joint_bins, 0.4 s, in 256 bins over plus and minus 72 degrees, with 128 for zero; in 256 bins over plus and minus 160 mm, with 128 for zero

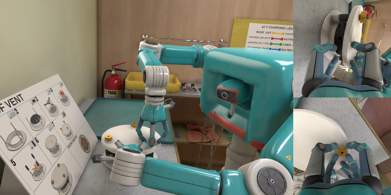R joints 96 18 -82 82 -85 81 -169, 427 41 103, 0 1 -100, 33 94 1, 32, tips 0 -23 123, 23 0 123, 0 23 123, -23 0 123. L joints 49 25 -29 63 -74 84 -36, 505 72 69, -25 -87 -43, 58 -49 65, 48, tips 0 36 123, 25 0 121, 0 -25 121, -40 0 123. Torso joints 386. Base. Camera 666 677 454, -30 -91 -29, -95 30 6

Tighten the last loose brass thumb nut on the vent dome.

128 128 128 128 128 128 143 43 128 133 128 124 128 128 128 124 128 132 128 128 128 128 128 128 128 128 128 67 128 128 128 129 128 128 128 127 128 126 128 128 128 128 128 128
